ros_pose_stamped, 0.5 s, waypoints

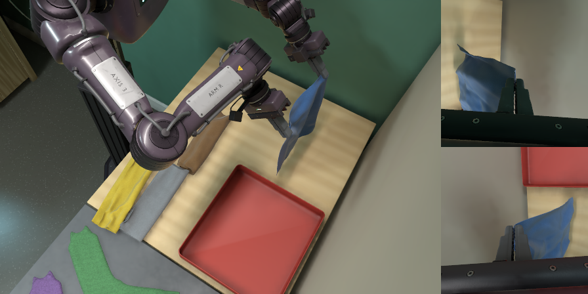R 526 -76 1089, 70 -10 -71, -70 11 -71, 2. L 560 141 1100, 70 -11 -71, 70 -11 70, 2. Base. Camera 561 -633 1957, -17 45 -88, 92 40 2
right_pose: {position: {x: 0.5260, y: -0.0758, z: 1.0888}, orientation: {x: -0.600, y: 0.702, z: -0.290, w: 0.251}}
right_gripper: {position: 0.0023}
left_pose: {position: {x: 0.5596, y: 0.1412, z: 1.1003}, orientation: {x: 0.703, y: 0.600, z: 0.248, w: 0.290}}
left_gripper: {position: 0.0019}
base: {forward: 0.0000, left: 0.0000, turn_left: 0.000}

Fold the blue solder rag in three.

right_pose: {position: {x: 0.5253, y: -0.0758, z: 1.0879}, orientation: {x: -0.602, y: 0.703, z: -0.288, w: 0.247}}
right_gripper: {position: 0.0000}
left_pose: {position: {x: 0.5599, y: 0.1409, z: 1.0988}, orientation: {x: 0.704, y: 0.602, z: 0.244, w: 0.288}}
left_gripper: {position: 0.0003}
base: {forward: 0.0000, left: 0.0002, turn_left: 0.001}
